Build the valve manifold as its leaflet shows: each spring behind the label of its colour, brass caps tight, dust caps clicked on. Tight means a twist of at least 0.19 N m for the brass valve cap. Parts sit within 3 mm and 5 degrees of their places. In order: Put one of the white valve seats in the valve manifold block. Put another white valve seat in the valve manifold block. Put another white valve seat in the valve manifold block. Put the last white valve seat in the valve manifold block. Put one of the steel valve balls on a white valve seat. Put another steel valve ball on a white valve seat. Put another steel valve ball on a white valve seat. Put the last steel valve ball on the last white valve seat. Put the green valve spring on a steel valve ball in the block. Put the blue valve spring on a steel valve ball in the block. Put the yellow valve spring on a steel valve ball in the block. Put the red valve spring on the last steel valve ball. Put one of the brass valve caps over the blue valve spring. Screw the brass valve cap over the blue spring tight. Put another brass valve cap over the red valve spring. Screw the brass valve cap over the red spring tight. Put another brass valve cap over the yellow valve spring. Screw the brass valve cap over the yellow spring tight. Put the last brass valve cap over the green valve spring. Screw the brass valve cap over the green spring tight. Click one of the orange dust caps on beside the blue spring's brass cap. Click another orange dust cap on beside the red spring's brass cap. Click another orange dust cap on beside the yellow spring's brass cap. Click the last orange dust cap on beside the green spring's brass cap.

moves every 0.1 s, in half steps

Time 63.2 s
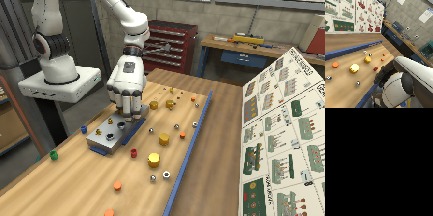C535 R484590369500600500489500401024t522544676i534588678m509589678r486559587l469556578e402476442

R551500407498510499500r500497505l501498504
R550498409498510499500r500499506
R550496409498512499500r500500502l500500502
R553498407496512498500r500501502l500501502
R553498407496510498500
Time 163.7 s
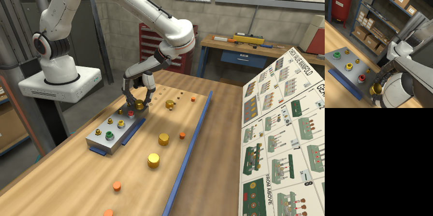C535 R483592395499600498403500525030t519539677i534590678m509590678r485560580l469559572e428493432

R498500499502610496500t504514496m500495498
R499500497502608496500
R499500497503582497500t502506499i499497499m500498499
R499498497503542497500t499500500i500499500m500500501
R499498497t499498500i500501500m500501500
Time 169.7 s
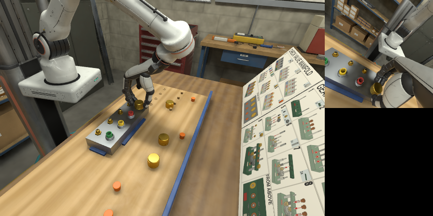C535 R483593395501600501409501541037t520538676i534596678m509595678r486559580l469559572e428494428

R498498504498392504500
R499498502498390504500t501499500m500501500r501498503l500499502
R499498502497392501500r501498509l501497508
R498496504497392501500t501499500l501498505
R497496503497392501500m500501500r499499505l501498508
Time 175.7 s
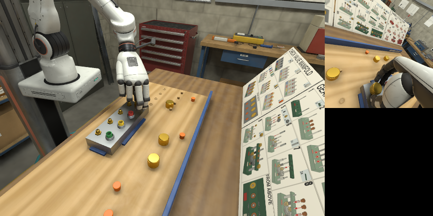C535 R482593394498600501534501406040t521536677i533597678m509597678r486557594l470556584e387471452

R497498501499438497500t500504500i500497500m500497500
R498496499500462496500t500505500i500496500m500495500
Ri500496500
R498496499501498498500t500504500i500496500m500495500
Rt500501500i501500500m499500500
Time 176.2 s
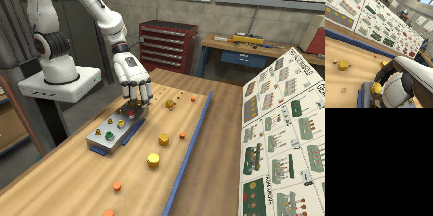C535 R482593394499600500562500421032t521539677i534593678m509592678r486557594l470555585e381470453

Rt501506498i500498499m500497499r500500498l500500499
Rt501512497i499495499m500495498r500500496l501500496
R500500500500508500500t501515496i499493498m500493497r500500496
R500500500500534500500r500500496l501501496
R500498500500558500500t501515496i499493498r500500496l501501496
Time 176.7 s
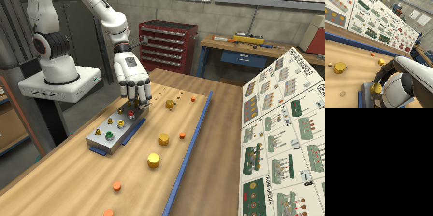C535 R482593394500600500547500412030t521541676i534593678m509591677r486557589l470556580e383470453

R500498500498568499500r500500496
R500498500497580501500r500501496l500501497
R501498498499592502500r500501496l500501497
R503498499499600502500
R501498498499606502500t502515496r500501496l500501497
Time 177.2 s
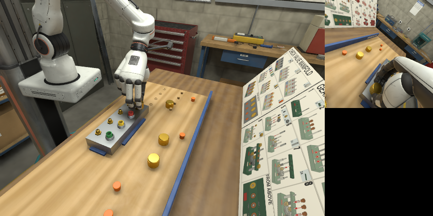C535 R482593395501600499467500405030t520541676i534592678m509591677r486558583l470558575e400474450

R501498498499610502500
R501498498502612501500
R500498496502608501500t504515496r499502498l500501499
R500500496502608501500
R499500497502606501500
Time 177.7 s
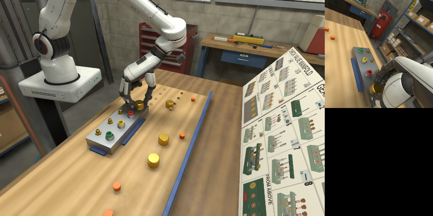C535 R483593395500600499405500470030t520541676i534592678m509591677r486560580l469559573e423487440

R499498497501608498500
R500498496501610498500
R498498495503608499500
R497498497502610496500t504515497r500502499
R497498497502606496500t503512498i499494499m500495499r500501499
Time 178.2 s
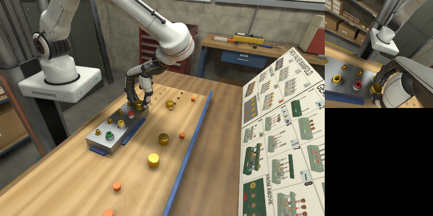C535 R483593395499600499424500565030t520541676i534592678m509591677r486560580l469559573e428495426

R497498497502574496500t501505499i499497499m500498499
R497498497502534496500t500500499i500501500m500501500r500499500
Rt500499500i500501500m500501500
R498498499502502496500t501498500i500502500m500501500
Rt501498500i500502500m500502500
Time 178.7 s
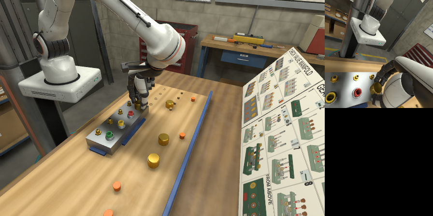C535 R483593395499600500451500587034t520539676i534594678m509594678r486560580l469559573e424494422

R498498499501496498500
R497498501500462500500
R499498502500420500500t500499500
R500500504500394500500
R500500504499390502500i500499500
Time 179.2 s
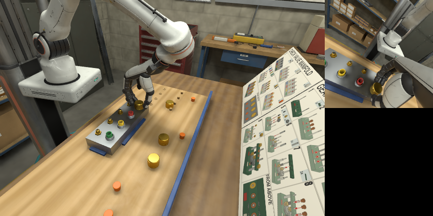C535 R483593395501600501410501544037t520537676i534596678m509595677r486560580l469559573e428495427

R498498504498392504500r500500501l500500501
R499498502498390504500t500499500i500501500m500501500r500497504l500500504
R499498502497390501500t501499500r500498509l500499505
R497498503497392501500r500499506l501498505
R497496503497392501500r500500504l502496506
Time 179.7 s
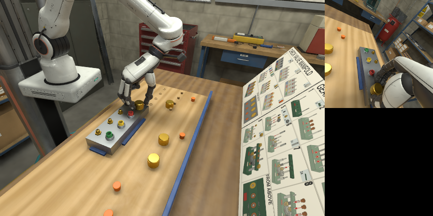C535 R483594395500600501415501447039t521536676i534597678m509596677r486558587l469558578e421485442

R499496502499390502500r500500503l501498506
R499496502499392502500l501498504
R497496503498392499500r500500503l500500503
R497496503499392497500r500500503
R495498502499398497500r500500503
